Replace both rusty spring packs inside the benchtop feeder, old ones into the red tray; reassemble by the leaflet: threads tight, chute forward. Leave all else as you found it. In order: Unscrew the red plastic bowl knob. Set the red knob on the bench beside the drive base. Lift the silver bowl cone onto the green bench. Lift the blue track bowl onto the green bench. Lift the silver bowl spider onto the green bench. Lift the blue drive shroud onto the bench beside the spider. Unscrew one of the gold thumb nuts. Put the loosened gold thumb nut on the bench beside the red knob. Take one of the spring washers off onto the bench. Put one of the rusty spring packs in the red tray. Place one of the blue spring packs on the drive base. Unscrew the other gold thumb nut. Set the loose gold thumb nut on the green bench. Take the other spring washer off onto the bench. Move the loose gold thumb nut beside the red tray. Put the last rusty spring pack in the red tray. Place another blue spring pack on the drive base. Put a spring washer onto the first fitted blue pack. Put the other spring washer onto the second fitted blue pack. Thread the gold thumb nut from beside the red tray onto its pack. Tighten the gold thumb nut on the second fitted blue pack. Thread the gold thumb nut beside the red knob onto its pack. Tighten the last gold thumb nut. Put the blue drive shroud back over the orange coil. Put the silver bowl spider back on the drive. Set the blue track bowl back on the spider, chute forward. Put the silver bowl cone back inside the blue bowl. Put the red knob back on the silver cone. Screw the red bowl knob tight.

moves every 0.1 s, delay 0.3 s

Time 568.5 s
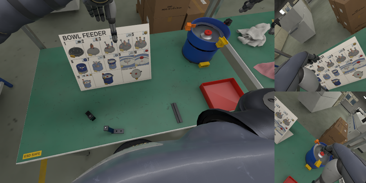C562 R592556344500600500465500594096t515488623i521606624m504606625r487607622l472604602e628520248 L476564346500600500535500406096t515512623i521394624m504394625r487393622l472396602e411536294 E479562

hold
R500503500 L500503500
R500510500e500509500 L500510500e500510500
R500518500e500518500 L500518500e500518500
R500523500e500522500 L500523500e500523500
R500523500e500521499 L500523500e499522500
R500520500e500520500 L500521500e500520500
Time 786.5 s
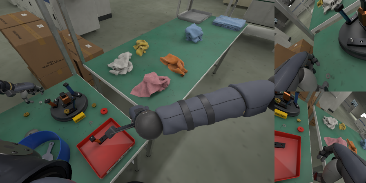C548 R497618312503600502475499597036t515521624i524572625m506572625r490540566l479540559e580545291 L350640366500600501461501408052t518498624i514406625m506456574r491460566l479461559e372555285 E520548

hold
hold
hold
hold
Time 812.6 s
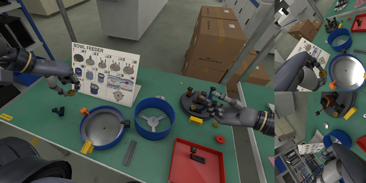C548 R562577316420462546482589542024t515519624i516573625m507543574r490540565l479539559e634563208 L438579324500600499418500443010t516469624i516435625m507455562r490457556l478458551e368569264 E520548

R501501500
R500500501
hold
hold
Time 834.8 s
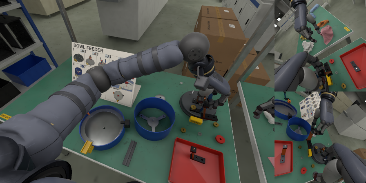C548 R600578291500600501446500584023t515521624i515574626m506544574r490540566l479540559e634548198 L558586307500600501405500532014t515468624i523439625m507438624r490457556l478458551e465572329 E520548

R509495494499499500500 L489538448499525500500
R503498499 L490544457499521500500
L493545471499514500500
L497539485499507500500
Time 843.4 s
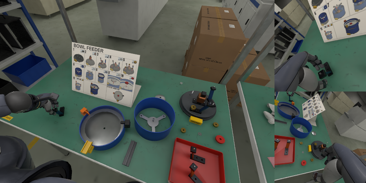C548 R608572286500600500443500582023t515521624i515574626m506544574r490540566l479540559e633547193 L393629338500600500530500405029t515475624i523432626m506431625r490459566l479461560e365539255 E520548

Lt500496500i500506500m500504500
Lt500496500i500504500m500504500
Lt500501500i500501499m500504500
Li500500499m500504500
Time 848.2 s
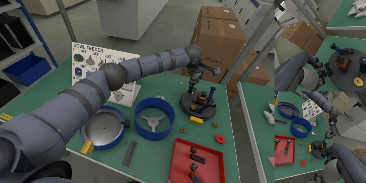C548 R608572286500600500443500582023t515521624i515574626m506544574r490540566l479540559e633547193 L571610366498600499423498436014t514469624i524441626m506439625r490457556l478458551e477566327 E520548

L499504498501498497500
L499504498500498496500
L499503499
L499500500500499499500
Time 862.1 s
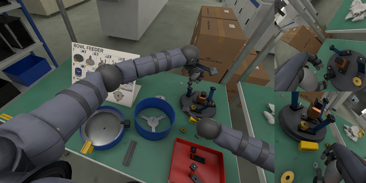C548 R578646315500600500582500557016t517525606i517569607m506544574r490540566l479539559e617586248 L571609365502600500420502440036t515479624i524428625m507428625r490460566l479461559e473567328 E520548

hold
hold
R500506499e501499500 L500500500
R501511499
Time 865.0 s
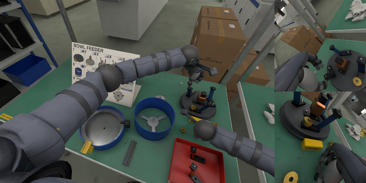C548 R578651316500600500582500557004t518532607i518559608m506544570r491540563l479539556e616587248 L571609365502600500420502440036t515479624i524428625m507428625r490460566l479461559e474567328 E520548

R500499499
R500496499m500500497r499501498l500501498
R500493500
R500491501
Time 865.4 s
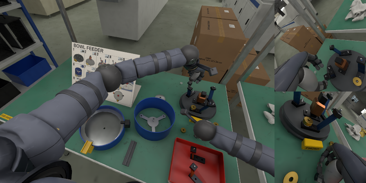C548 R578651315500600500582500557004t518532607i518559608m506544567r491540559l479540554e616587248 L571609365502600500420502440036t515479624i524428625m507428625r490460566l479461559e474567328 E520548

R499491500m500501499r500502499l500501499
R500494500
hold
R500499500
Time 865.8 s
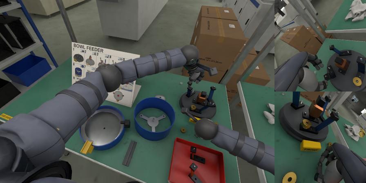C548 R578648315500600500582500557004t518532607i518559608m506544565r490541558l479541552e617586248 L571609365502600500420502440036t515479624i524428625m507428625r490460566l479461559e473567328 E520548

hold
R499496500 L498497500
R500480500 L492485498e491492505
R500460501 L483471497500501500500e481486509
R501444502 L467464494500503500500e465486512
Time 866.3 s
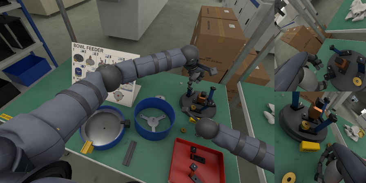C548 R578647315500600500582500557005t518532607i518559608m506545564r490542557l478541552e617586248 L571609365502600500420502440036t515479624i524428625m507428625r490460566l479461559e473567328 E520548

R501436502 L452465491500505500500
R502432504500499500500e507470510 L442469489499506501500
R503431506e507461512 L438473488499506501500
R506432509499498500500e508447512 L437477488499506501500
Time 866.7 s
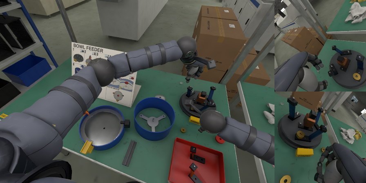C548 R578628316500600501582500557005t518532607i518559608m506545564r490542557l478541552e620578250 L561597364503600500418502442036t515479624i524428625m507428625r490460566l479461560e459562333 E520548

R509433512499498500500e509435508 L437481488499507501500
R514436518499497500500e506436504 L436483488499507501500
R518442524500496500500e501452500 L435484487499506501500
R526464535500494500500 L435485487499506501500
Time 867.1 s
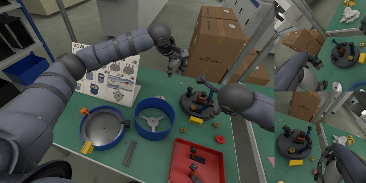C548 R580599319500600501581500559005t518532607i518559608m506545564r490542557l478541552e624556255 L535586359502600500414502450036t515479624i524428625m507428625r490460566l479461560e433560333 E520548

R532491543500492500500 L435487488499507501500e444494475
R532521544500492500500 L436487489499507501500e445490470
R528546537500493500500e498528506 L436489488499507501500e447490465
R522560528501495499500e497535504 L435490487499507501500
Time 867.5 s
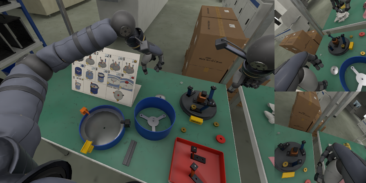C548 R590578332500600500576500565005t518532607i518559608m506545564r490542557l478541552e624542256 L507578353501600500409501458036t515479624i524428625m507428625r490460566l479461560e409557325 E520548

R517565522501496499500e496532503 L434490488500506501500
R512567517501497499500e495531502 L436492488500506500500
R509568512501498500500e493530504 L441494488499506500500
R506565508501498500500e493527502 L454496491499505500500
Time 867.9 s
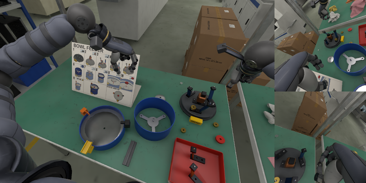C548 R600598346500600499570501571005t518532607i518559608m506545564r490542557l478541552e622555258 L479574348500600500406500467036t515479624i524428625m507428625r490460566l479461560e386553307 E520548

R504557504 L467499495499503501500
R501542501 L483500498
R499527500
R500513500 L499500500500501500500
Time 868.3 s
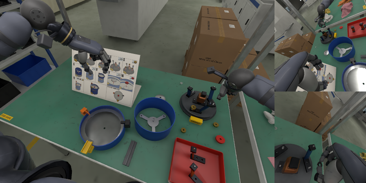C548 R604625351500600499568501574005t518532607i518559608m506545564r490542557l478541552e619566259 L457572344501600500403501474036t515479624i524428625m507428625r490460566l479461560e375548291 E520548

hold
L500500500500500500500
R499500500 L500500500
R500501499
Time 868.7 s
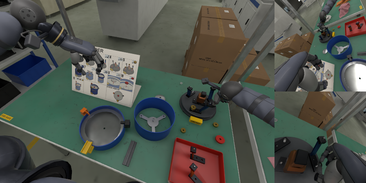C548 R604635352500600500568500574005t518532607i518559608m506545564r490542557l478541552e617569259 L454572343500600500403500475036t515479624i524428625m507428625r490460566l479461560e374548290 E520548

hold
hold
R500501500
R501503500
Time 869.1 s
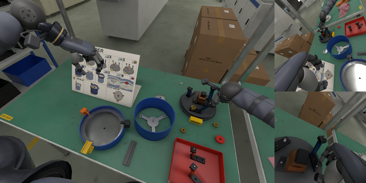C548 R604635352500600500568500574005t518532607i518559608m506545564r490542557l478541552e618570259 L454572343500600500403500475036t515479624i524428625m507428625r490460566l479461560e374548290 E520548

R500503500
R500503500
R500503500
R500502500
hold
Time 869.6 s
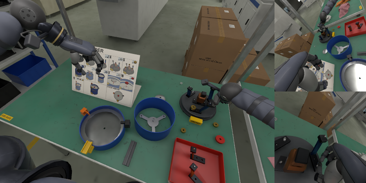C548 R604636352500600500568500574005t518532607i518559608m506545564r490542557l478541552e617570259 L454572343500600500403500475036t515479624i524428625m507428625r490460566l479461560e374548290 E520548

hold
R500503500
R500506500
hold
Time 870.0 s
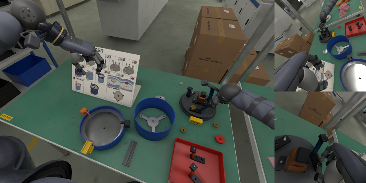C548 R604637352500600500568500574005t518532607i518559608m506545564r490542557l478541552e617570259 L454572343500600500403500475036t515479624i524428625m507428625r490460566l479461560e374548290 E520548

hold
hold
Rt500502499i500498499
Rt499500500i500499500
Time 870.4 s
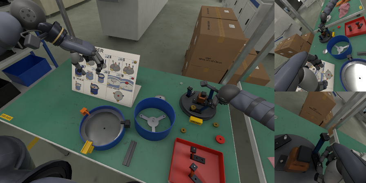C548 R604638352500600500568500574005t518532607i518559608m506545564r490542557l478541552e617571260 L454572343500600500403500475036t515479624i524428625m507428625r490460566l479461560e374548290 E520548

Rt500498500i500502500
Rt500497500i500503500
Rt500495500i499506500
Rt500497500i499506500m500499505r500500502l501498503
Rm500500506r500497504
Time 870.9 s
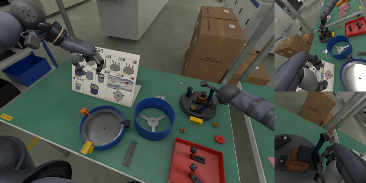C548 R604638352500600500568500574007t517531607i518561608m506545564r490542557l478541552e617571260 L454572343500600500403500475036t515479624i524428625m507428625r490460566l479461560e374548290 E520548

Rm500500506r500498506l500498505
Rm500500505r500500504l500499504
Rm500499504r500500504
hold
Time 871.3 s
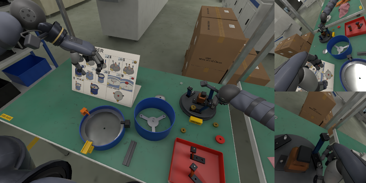C548 R604638352500600500568500574013t517528607i517567608m506544570r490540561l479539555e617571260 L454572343500600500403500475036t515479624i524428625m507428625r490460566l479461560e374548290 E520548

Ri500499499m500500502r500500502l500500502
R500497500
R500493500r500500501
R500487500
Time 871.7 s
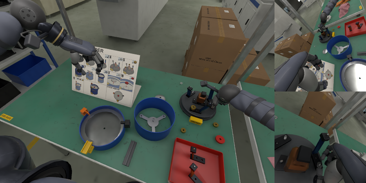C548 R604638352500600500568500574013t517527607i517567608m506543574r490540565l479539558e617571260 L454572343500600500403500475036t515479624i524428625m507428625r490460566l479461560e374548290 E520548

R500482499
R500483500e504490499
R500491500
hold
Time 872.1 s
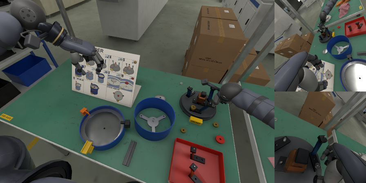C548 R604633352500600500568500574012t517527607i517566607m506544574r490540566l478539559e618569259 L454572343500600500403500475036t515479624i524428625m507428625r490460566l479461560e374548290 E520548

hold
hold
hold
R500493500
R500485500
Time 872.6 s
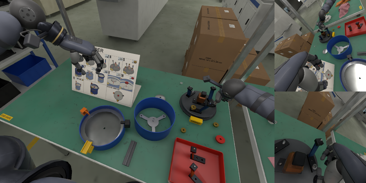C548 R604631352500600500568500574012t517527607i517566607m506544574r490540566l478539559e618567259 L454572343500600500403500475036t515479624i524428625m507428625r490460566l479461560e374548290 E520548

R500476500
R500470498500499500500
R500462492500495500500
R501458483500490500500e517478479
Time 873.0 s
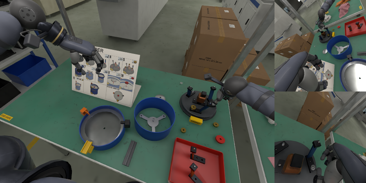C548 R604625351500600500568500574012t517527607i517566607m506544574r490540566l478539559e619565259 L454572343500600500403500475036t515479624i524428625m507428625r490460566l479461560e374548290 E520548

R502453470500483500500e523474466
R502452459500477500500
R503455451500472500500
R503459447500469500500
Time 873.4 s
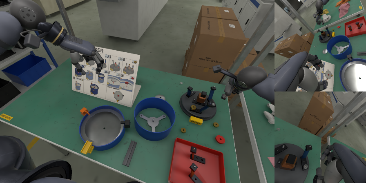C548 R605608344500600500556500583012t517528607i517566607m506544574r490540566l478539559e626557250 L454572343500600500403500475036t515479624i524428625m507428625r490460566l479461560e374548290 E520548

R503463445499468500500
R503465443499467501500
R503467443499466501500
R504470443499466501500
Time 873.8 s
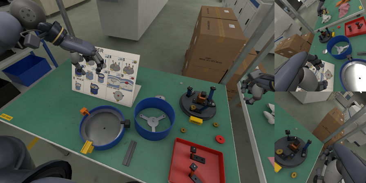C548 R606590323501600501516499599012t517528607i517566607m506544574r490540566l478539559e634550225 L454572343500600500403500475036t515479624i524428625m507428625r490460566l479461560e374548290 E520548

R504474445499467501500
R503478449500470501500
R502485460500476501500
R502491472499483501500
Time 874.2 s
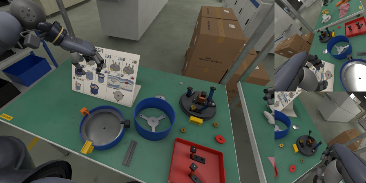C548 R607577298501600501467500595012t517528607i517566607m506544574r490540566l478539559e634547201 L454572344500600500403500475036t515479624i524428625m507428625r490460566l479461560e374548290 E520548

R501497486499491500500
R501499496499497500500
R500500500
hold
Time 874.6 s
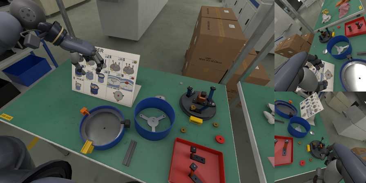C548 R608572285501600501444499583012t517528607i517566607m506544574r490540566l478539559e632546191 L454572344500600500403500475036t515479624i524428625m507428625r490460566l479461560e374548290 E520548

hold
hold
B500500499
B500500493
B500500483
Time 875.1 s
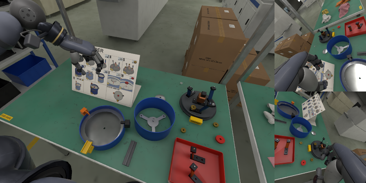C548 R608572285501600501444500583012t517528607i517566607m506544574r490540566l478539559e632546192 L454572343500600500403500475036t515479624i524428625m507428625r490460566l479461560e374548290 E520548

B500500473
R501500499 L502499499 B500500466
B500500458
R501500499 L501500500 B500500450
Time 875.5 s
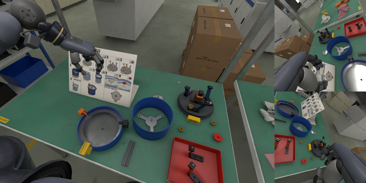C548 R608572285501600500444500583012t517528607i517566607m506544574r490540566l478539559e633546191 L454572343500600500403500475036t515479624i524428625m507428625r490460566l479461560e374548290 E520548

B500500443
B500500438
L501499500 B500500432
R500500499 B500500427
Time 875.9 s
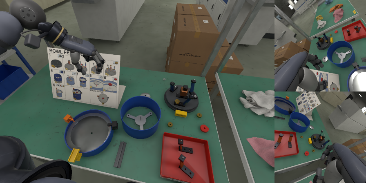C548 R608572285501600500444500583012t517528607i517566607m506544574r490540566l478539559e633546191 L454572343500600500403500475036t515479624i524428625m507428625r490460566l479461560e374548290 E520548

B500500423
R500500499 B500500420
B500500418
B500500417
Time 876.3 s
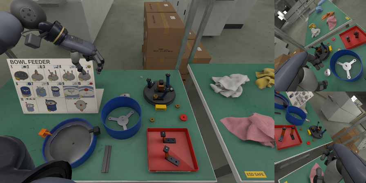C548 R608572285501600500444500583012t517528607i517566607m506544574r490540566l478539559e632546191 L454572344500600500403500475036t515479624i524428625m507428625r490460566l479461560e374548291 E520548

B500500417
B500500417
B500500419
B500500422
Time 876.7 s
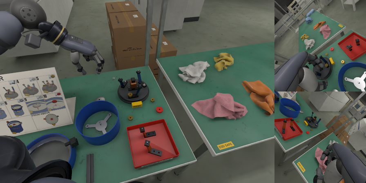C548 R608572285501600500444500583012t517528607i517566607m506544574r490540566l478539559e632546191 L454572344500600500403500475036t515479624i524428625m507428625r490460566l479461560e374548291 E520548

B500500426
B500500430
B500500436
B500500442
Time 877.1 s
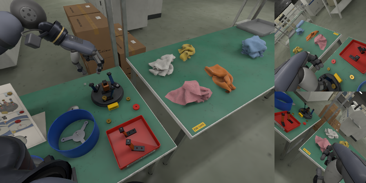C548 R608572285500600500444500583012t517528607i517566607m506544574r490540566l478539559e632546191 L454572344500600500403500475036t515479624i524428625m507428625r490460566l479461560e374548291 E520548

B500500448
B500500455
L499500500 B500500464
R499500501 B500500472
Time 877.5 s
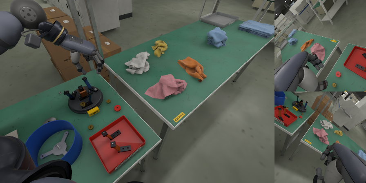C548 R608572285500600501444500583012t517528607i517566607m506544574r490540566l478539559e632546191 L454572344500600500403500475036t515479624i524428625m507428625r490460566l479461560e374548291 E520548

B500500480
L499501500 B500500489
L498501499
hold
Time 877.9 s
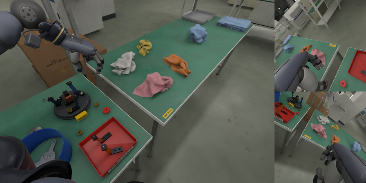C548 R608572285501600501444500583012t517528607i517566607m506544574r490540566l478539559e632546191 L454572344500600500403500475036t515479624i524428625m507428625r490460566l479461560e374548291 E520548

hold
R500500501
hold
R500500500
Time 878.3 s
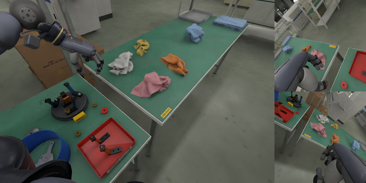C548 R608572285501600500444500583012t517528607i517566607m506544574r490540566l478539559e633546191 L454572343500600500403500475036t515479624i524428625m507428625r490460566l479461560e374548290 E520548

hold
L500499500
hold
hold
Li500499500
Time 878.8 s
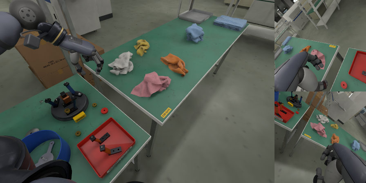C548 R608572285501600500444500583012t517528607i517566607m506544574r490540566l478539559e632546192 L454572343500600500403500475036t515479624i524428625m507428625r490460566l479461560e374548290 E520548

Lt500507501i499491502m499507497
Lt500518502i496479502m498522480
Lt500528500i495472499m499526463
Lt501526497i494476496m501519457
Li495487497m501508472
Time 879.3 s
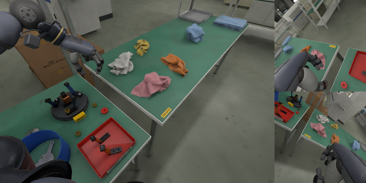C548 R608572285501600500444500583012t517528607i517566607m506544574r490540566l478539559e632546191 L454572343500600500403500475040t514482625i523422627m506432624r490460566l479461560e374548290 E520548

Li497495498m501501486
Lm500500494
Lt500501500
hold
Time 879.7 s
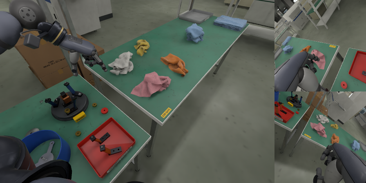C548 R608572285501600500444500583012t517528607i517566607m506544574r490540566l478539559e632546191 L454572343500600500403500475070t515510623i516394624m506457579r490460566l479461560e374548290 E520548

hold
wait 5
L484506503500496500500t500496502i500499500
L468513507500492500500t500490501i500503500
L454520510500488500500t500491501i500504500
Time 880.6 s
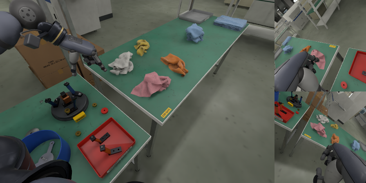C548 R608572285501600500444500583012t517528607i517566607m506544574r490540566l478539559e632546191 L454572343500600500403500475070t515512623i516399625m506456574r490460566l479461560e374548290 E520548

L446525512500486500500t500493501i499507500
L442529513500486500500t500491501
L443530513500486500500i500508498
L444531514500486500500t500496498i500511489
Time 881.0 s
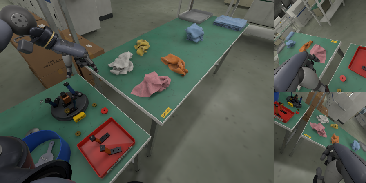C548 R608572285501600500444500583012t517528607i517566607m506544574r490540566l478539559e632546192 L439578347500600500407500462060t515504624i516403625m506456574r490460566l479461560e368543276 E520548

L444532514500485500500t500496494i501513484
L443533513500485500500t500492488i501510485
L444534512501486501500t501489483
L445535512501486501500t500490486i500503497
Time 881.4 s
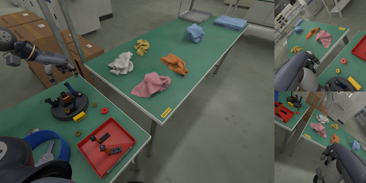C548 R608572285501600500444500583012t517528607i517566607m506544574r490540566l478539559e632546192 L414592353501600499417500444045t515496625i515416619m506456574r490460566l479461560e366538267 E520548

L446536513500486501500t501489492i501507499
L447537513500487500500t501490498i501505500
L448538512500487500500t501495499i501505500
L449539512500487501500t500499500i500504500
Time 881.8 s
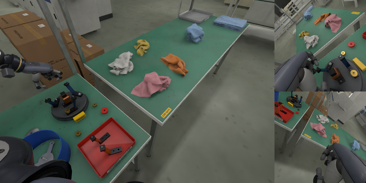C548 R608572285501600501444500583012t517528607i517566607m506544574r490540566l478539559e632546192 L390607358501600500432500427029t516483608i516424608m506456574r490460566l479461560e367538268 E520548

L451541512500487501500i500503500
L455545511501488501500t499500500
L460545510501490501500i500501500
L475532507500494501500t501495498i501506498m500500498r500500498l500499499
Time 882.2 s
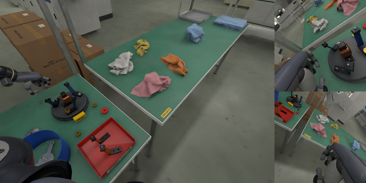C548 R608572285501600501444500583012t517528607i517566607m506544574r490540566l478539559e633546191 L367623363501600499447500415019t517477606i517431607m506456574r490460566l479461560e368545276 E520548

L491517503500497500500t500498500i500502500m501500500r500500499l501500500
L499509502t501494498i501505498m500500498r500500498l500500498
L500508502t500501501i499497501m500500501r500500501l500500501
L498509502500499501500e503508504
